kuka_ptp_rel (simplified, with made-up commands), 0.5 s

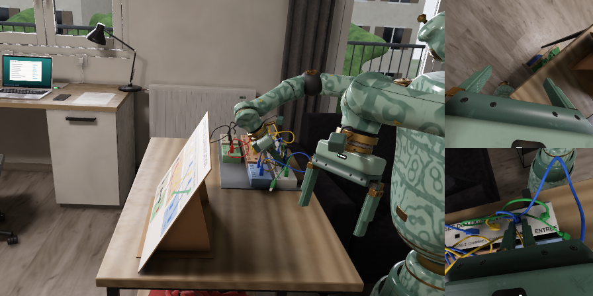R joints 101 40 -111 76 -109 130 -13, 453 -292 67, -63 1 -78, 2 100 0, 14. L joints 138 59 -116 109 -120 108 -134, 503 344 237, 20 15 -97, 57 -82 -1, 110. Torso joints 268. Base. Camera 747 932 582, -7 -93 -36, -100 5 6

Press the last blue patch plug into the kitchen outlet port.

R: PTP_REL {A1 -1.15, A2 -0.06, A3 0.19, A4 -0.35, A5 0.01, A6 -1.10, A7 0.37}
R: GRIP(0.0)
L: PTP_REL {A1 0.00, A2 -0.06, A3 0.01, A4 -0.04, A5 0.01, A6 0.01, A7 0.00}
